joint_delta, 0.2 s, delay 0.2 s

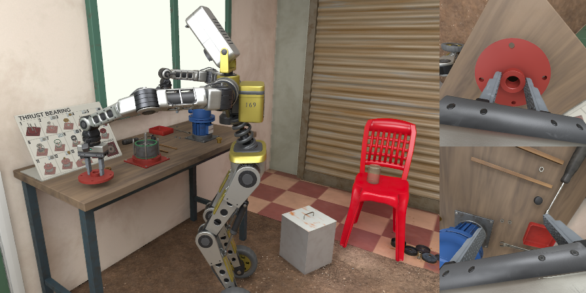R joints 88 68 -82 105 -89 96 -52, 420 -330 180, 0 0 -100, 100 0 0, 110. L joints 95 37 -121 61 -72 68 -74, 558 316 54, 0 0 -100, 100 -6 -1, 43. Torso joints 404. Base. Camera -91 1579 591, 10 -95 -31, -99 -11 0

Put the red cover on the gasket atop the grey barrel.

R500502500502500500500500 L608497501665496547662487 B500500500
